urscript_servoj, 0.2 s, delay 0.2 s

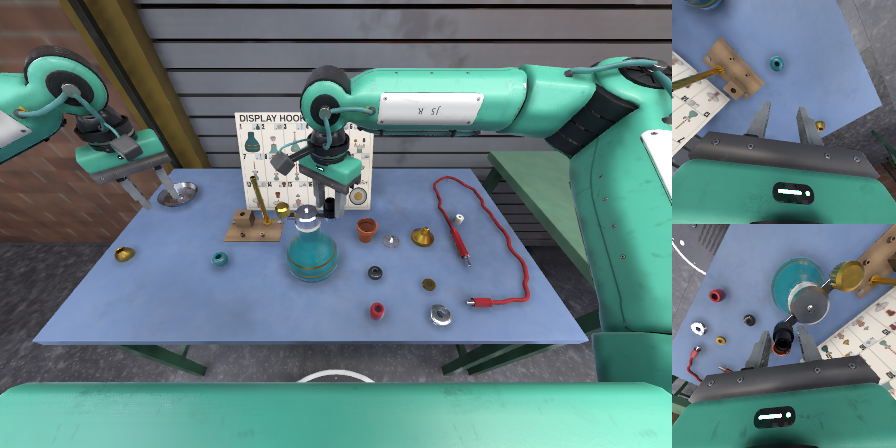R joints 106 18 -91 106 -74 89 -55, 478 14 214, -1 0 -100, 61 79 0, 40. L joints 101 69 -82 116 -78 105 -91, 480 362 237, 0 0 -100, -64 77 0, 40. Torso joints 474. Base. Head 0 48. Camera 133 1 543, 67 0 -75, 0 -100 0
servoj([1.8548, 0.3201, -1.5912, 1.8529, -1.2902, 1.5595, -0.9581]) # right
rq_move(162) # right
servoj([1.7695, 1.2096, -1.4304, 2.0284, -1.3597, 1.8251, -1.5932]) # left
rq_move(163) # left
set_torso([0.474])
set_base([0.000, 0.000, 0.0000])
set_head([-0.0005, 0.8377])

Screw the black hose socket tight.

servoj([1.7992, 0.3210, -1.5283, 1.8549, -1.3290, 1.6121, -1.7921]) # right
set_base([0.000, 0.000, -0.0005])
